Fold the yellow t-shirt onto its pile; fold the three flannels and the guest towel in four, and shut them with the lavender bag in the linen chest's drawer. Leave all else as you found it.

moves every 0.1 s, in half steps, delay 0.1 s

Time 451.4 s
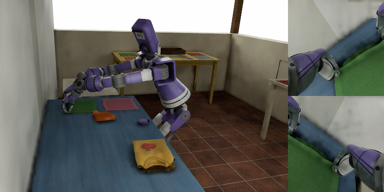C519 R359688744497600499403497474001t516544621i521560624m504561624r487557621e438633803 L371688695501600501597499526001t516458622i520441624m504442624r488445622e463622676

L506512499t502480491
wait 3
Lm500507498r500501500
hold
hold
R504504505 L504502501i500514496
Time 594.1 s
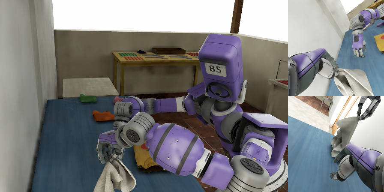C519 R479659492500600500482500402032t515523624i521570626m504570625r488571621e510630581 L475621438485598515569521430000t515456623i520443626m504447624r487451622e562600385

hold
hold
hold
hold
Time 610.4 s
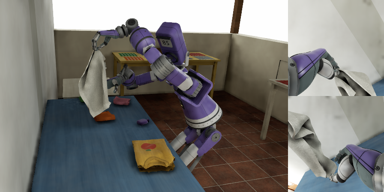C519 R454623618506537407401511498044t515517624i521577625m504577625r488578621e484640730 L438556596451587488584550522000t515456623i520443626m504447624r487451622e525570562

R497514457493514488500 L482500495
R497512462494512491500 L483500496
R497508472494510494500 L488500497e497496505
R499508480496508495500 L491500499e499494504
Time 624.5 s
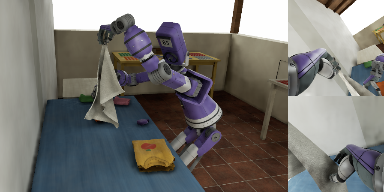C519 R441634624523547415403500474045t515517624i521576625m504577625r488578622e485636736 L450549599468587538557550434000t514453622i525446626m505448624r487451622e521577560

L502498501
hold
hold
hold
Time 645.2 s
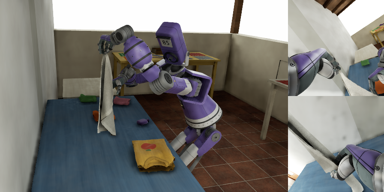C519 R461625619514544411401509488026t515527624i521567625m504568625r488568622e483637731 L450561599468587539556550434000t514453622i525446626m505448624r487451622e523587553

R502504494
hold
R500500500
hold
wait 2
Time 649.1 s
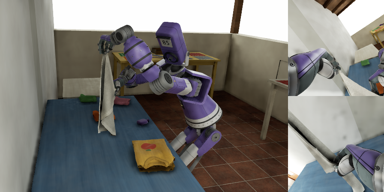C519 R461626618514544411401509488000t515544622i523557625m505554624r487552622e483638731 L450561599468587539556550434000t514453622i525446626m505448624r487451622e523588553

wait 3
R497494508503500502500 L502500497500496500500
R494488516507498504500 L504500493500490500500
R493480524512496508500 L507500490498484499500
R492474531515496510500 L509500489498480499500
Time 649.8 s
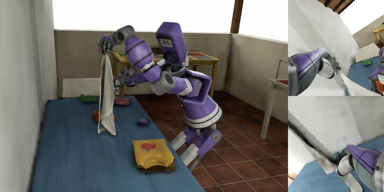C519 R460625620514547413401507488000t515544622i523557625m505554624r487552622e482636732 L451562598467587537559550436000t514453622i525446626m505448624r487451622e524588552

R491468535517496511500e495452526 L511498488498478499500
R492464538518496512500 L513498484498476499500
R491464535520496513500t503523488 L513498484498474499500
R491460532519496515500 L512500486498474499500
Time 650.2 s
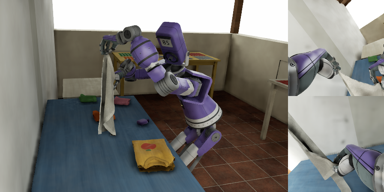C519 R458617629511560421401499485000t515544622i523557625m505554624r487552622e481624737 L453561595461588529570548448000t514453622i525446626m505448624r487451622e531587547

R492458531519498515500 L511500483498474499500
R493460524519498515500 L513500484498476499500
R496458521521498516500 L513498484498476499500
R494454520521498516500 L513500484498474499500
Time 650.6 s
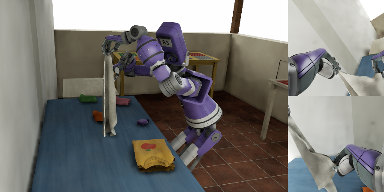C519 R456609635505572431402490483000t515544622i523557625m505554624r487552622e480616738 L456561591457588520579547462000t514453622i525446626m505448624r487451622e535586545

R494452520521500516500 L514500486500474500500
R495452518521500516500 L514498486500474500500
R497450515519502518500 L513500487501476498500
R496448514519502518500e496446488 L513500487499476497500
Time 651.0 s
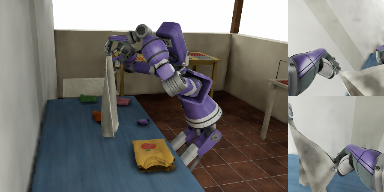C519 R455599639495582442404481481000t515544622i523557625m505554624r487552622e478606736 L458561588455588512585547477000t514452622i525446626m505448624r487451622e539585543

R494448513519502518500 L514500486498476499500e519486496
R496446509521502516500 L516500487498476499500
R497446505521504516500 L516498487500476500500
R496448502521504516500 L515498488501478498500
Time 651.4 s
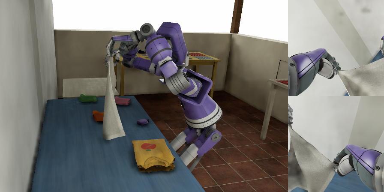C519 R454588642484588455406473479000t515544622i523557625m505554624r487552622e478595731 L461561585454589504588546493000t514452622i525446626m505448624r487451622e542583542

R498448499521504516500 L515500488501478498500
R499448497519506515500 L515500488499478497500
R501448496519506515500 L514500490499480497500
R501448496519506515500 L514500490499482497500
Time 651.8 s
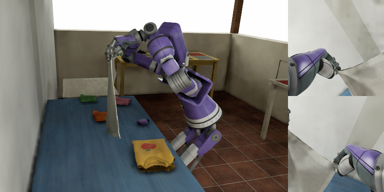C519 R453578642475591467408467479000t515544622i523557625m505554624r487552622e478587726 L464561582455589497589545505000t514452622i525446626m505448624r487451622e543581543

R499450497517506514500 L514500490499482497500
R499450497517506514500 L514500490499482497500
R501454496517506511500 L513500494501484498500
R499456494515506510500 L512498493501486498500
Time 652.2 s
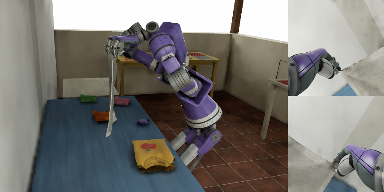C519 R452567642464591482411460477000t515544622i523557625m505554624r487552622e480575718 L467561580457590491588544518000t514452621i525446626m505448624r487451622e544579543

R499466497512504508500e514464483 L511500495499490497500
R498476499510504507500 L507500497498492499500
R500488500 L503500499
hold
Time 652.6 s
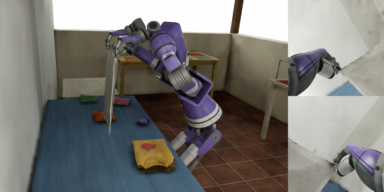C519 R452561641459591490412458477000t515544622i523557625m505554624r487552622e482569715 L469561579458590489587543523000t513452621i525446626m505447624r487451622e544577544

hold
hold
hold
hold
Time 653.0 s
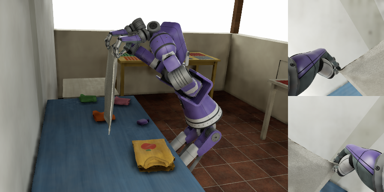C519 R452561641459591490412458477000t515544622i523557625m505554624r487552622e482569715 L469561579459590489587543523000t513452621i525446626m505447624r487451622e544577543

hold
hold
hold
hold
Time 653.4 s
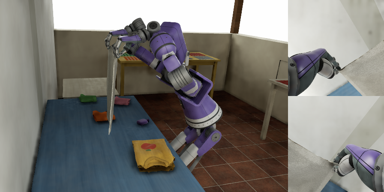C519 R452561641459591490412458477000t515544622i523557625m505554624r487552622e482569715 L469561579459590489587543523000t513452621i525446626m505447624r487451622e544577543

hold
hold
hold
hold
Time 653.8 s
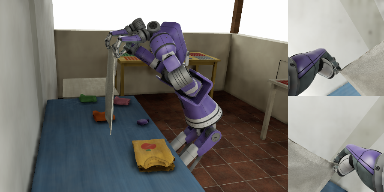C519 R452561641459591490412458477000t515544622i523557625m505554624r487552622e482569715 L469561579459590489587543523000t513452621i525446626m505447624r487451622e544577543

hold
hold
hold
hold
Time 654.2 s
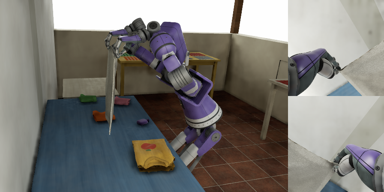C519 R452561641459591490412458477000t515544622i523557625m505554624r487552622e482569715 L469561579459590489587543523000t513452621i525446626m505447624r487451622e544577543

hold
hold
hold
hold
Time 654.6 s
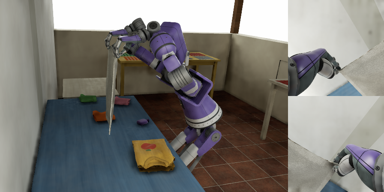C519 R452561641459591490412458477000t515544622i523557625m505554624r487552622e482569715 L469561579459590489587543523000t513452621i525446626m505447624r487451622e544577543

hold
hold
hold
hold
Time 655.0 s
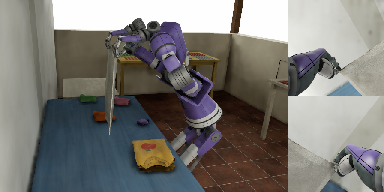C519 R452561641459591490412458477000t515544622i523557625m505554624r487552622e482569715 L469561579459590489587543523000t513452621i525446626m505447624r487451622e544577543

hold
hold
hold
hold
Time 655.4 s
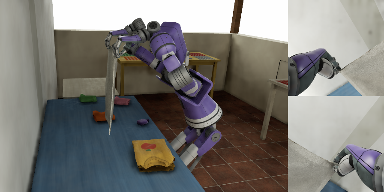C519 R452561641459591490412458477000t515544622i523557625m505554624r487552622e482569715 L469561579459590489587543523000t513452621i525446626m505447624r487451622e544577543

hold
hold
R512500503496498502500 L513500502501500503500
R526500505493496507500 L528500502498500506500
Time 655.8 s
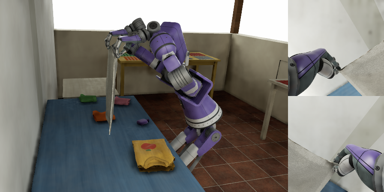C519 R453561642459590488413457477000t515544622i523557625m505554624r487552622e482569715 L470561579458590489587544523000t513452621i525446626m505447624r487451622e545578543

R539500507491496511500 L540500500497500512500
R548500508488496511500 L549500499497500515500
R549500506485494512500 L550500497496500514500
R546500507485492512500 L547500498497500512500
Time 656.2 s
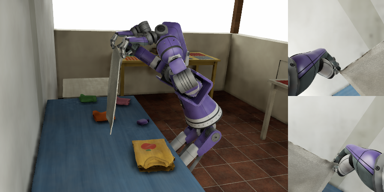C519 R462561642452585479417448478000t515544622i523557625m505554624r487552622e482571719 L479561579449585487582552522000t513452621i525446626m505447624r487451622e552581539

R540500505486492510500 L542500499498500511500
R534502503488494507500 L535500497499500509500
R525502502489494505500e504502515 L527502496497500508500
R519500501492494504500 L521502494498500506500e530508491
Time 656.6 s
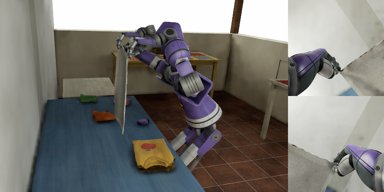C519 R468561643448580470422442479000t515544622i523557625m505554624r487552622e482572722 L486561578444581485578558521000t513452621i525446626m505447624r487451622e557583537

R513500502493496503500 L515500496499500504500
R512500501494496501500 L512498496
R506500499497498501500 L507500497
R500502500 L502502497
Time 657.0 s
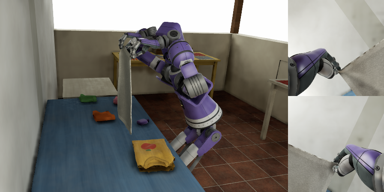C519 R471561643447577465424439480000t515544622i523557625m505554624r487552622e483573724 L489561577441580485577561521000t513452621i525446626m505447624r487451622e562584536

R492510497499500497500 L493510496
R483520496501500496500 L482518495501500496500
R469532492503500492500 L468532491501500491500
R457542488502500489500 L457542488502500489500
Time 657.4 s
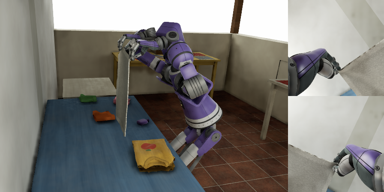C519 R469564642449579465422441479000t515544622i523557625m505554624r487552622e482575724 L487564576443581485578559521000t513452621i525446626m505447624r487451622e562585535

R453542488503500488500 L456544487503500488500
R454538489503500488500 L457540488503500488500
R459534490503500488500 L457534488504500486500
R457532488503500485500 L456532487504500486500
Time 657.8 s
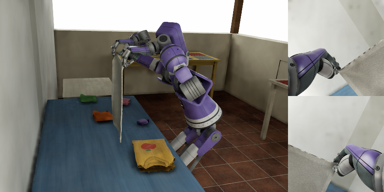C519 R460573640456584467417448478000t515544622i523557625m505554624r487552622e479581724 L478573574451586487583551522000t513452621i525446626m505447624r487451622e558588535

R456530487503500485500 L456530487503500488500
R457532488503500488500 L457532488503500488500
R460532488502500489500e495514497 L459532490503500488500
R460534488502500489500 L461534491502500489500
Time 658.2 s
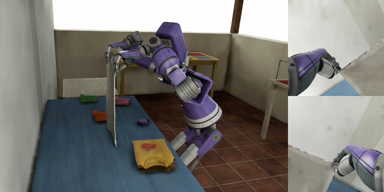C519 R450581637466589469412459477000t515544622i523557625m505554624r487552622e477586722 L467581571461591490588541523000t513452621i525446626m505447624r487451622e551590537

R461534491503500492500 L463536490503500492500e486506503
R463536490503500492500 L463536490502500494500e489506502
R463536490502500494500 L463538490502500494500
R463538490502500494500 L463540490500500493500
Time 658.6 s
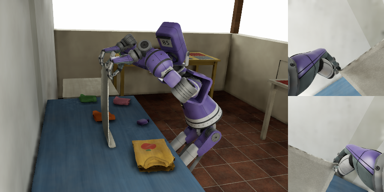C519 R442589635472591471410465476000t515544622i523557625m505554624r487552622e475590721 L460589569466594491591535524000t514452621i525446626m505447624r487451622e548591537

R463538490502500494500 L463538490502500494500
R463538490500500493500 L463538490503500492500
R463538490502500494500 L463538490502500494500
R463540490502500494500 L463538490502500494500
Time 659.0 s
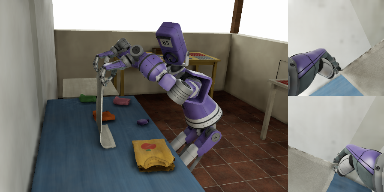C519 R435596633476593472408469476000t515544622i523557625m505554624r487552622e474594720 L453596568471595493592530524000t514452621i525446626m505447624r487451622e545593538

R463540490502500494500 L463538490502500494500
R463538490503500492500 L463540490502500494500
R463538490502500494500 L463540490502500494500
R466538490502500494500 L465538491502500494500
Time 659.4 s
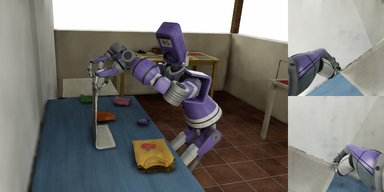C519 R427605631481595474407475475000t515544622i523557625m505554624r487552622e473599717 L444605565476597494594525525000t514452621i525446626m505447624r487451622e539597540

R465540491502500494500e497512491 L464538488502500494500e481506507
R465538491501500496500 L465538491501500496500
R465538491501500496500 L465538491501500496500
R463540490501500496500 L465540491501500496500
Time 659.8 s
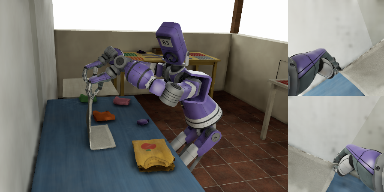C519 R420612629485595474406478475000t515544622i523557625m505554624r487552622e472601715 L438613564480598495595521525000t514452621i525446626m505447624r487451622e535598542

R463538490 L466540490
R466538490501500498500 L465540491501500498500
R466538490499500497500 L465540491
R465540491499500497500 L465538491501500498500
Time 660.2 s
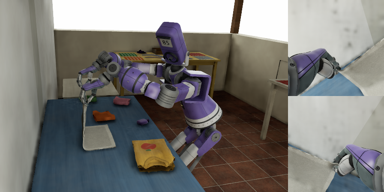C519 R412622627488596475405481475000t515544622i523557625m505554624r487552622e471606710 L430622562482598496595518525000t514452621i525446626m505447624r487451622e529602545

R467536492 L468536491
R471532493501500498500 L471532493499500497500
R478526493 L478524493
R484518494 L484518494
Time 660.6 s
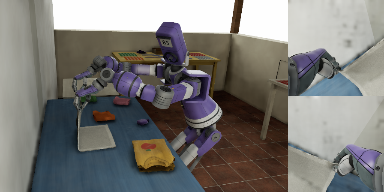C519 R406628625489596475405483474000t515544622i523557625m505554624r487552622e471608707 L424628560484599496595516525000t514452621i525446626m505447624r487451622e526604548

L492508497
R498502499 L497502501
hold
hold
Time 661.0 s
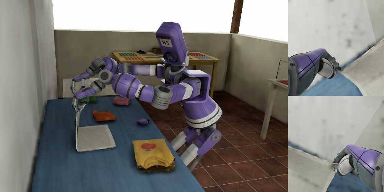C519 R405630625489596475405483474000t515544622i523557625m505554624r487552622e471609705 L422630560484599496595517525000t514452621i525446626m505447624r487451622e524605549

hold
hold
hold
hold
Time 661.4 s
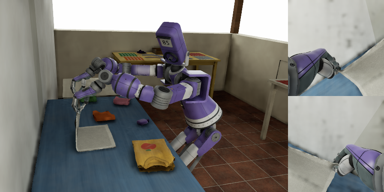C519 R405630625489596475405483474000t515544622i523557625m505554624r487552622e471609705 L422630560484599496595517525000t514452621i525446626m505447624r487451622e524605549

hold
hold
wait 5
R505504503 L506504502
R511508505501500503500 L514508504501500503500
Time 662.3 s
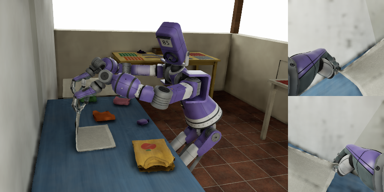C519 R405630625489596475405483474000t515544622i523557625m505554624r487552622e471609705 L422630560484599496595517525000t514452621i525446626m505447624r487451622e524605549

R519514508e502504523 L522514507e525504481
R524518511501502503500 L528518509498498503500
R528520512501502503500 L533522512498498503500
R530524513502500504500 L534526513499500504500
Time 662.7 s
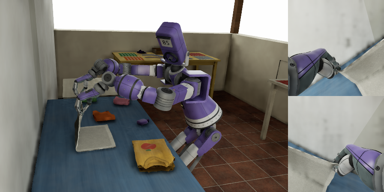C519 R409633626487596476405481475000t515544622i523557625m505554624r487552622e472611711 L427633561481598495595519525000t514452621i525446626m505447624r487451622e530606544

R530526513501500506500 L536526512499500504500
R530528513501500506500 L534526513499500504500
R528528512501500506500 L533526512499500504500
R528530512501502506500 L533528512499500504500
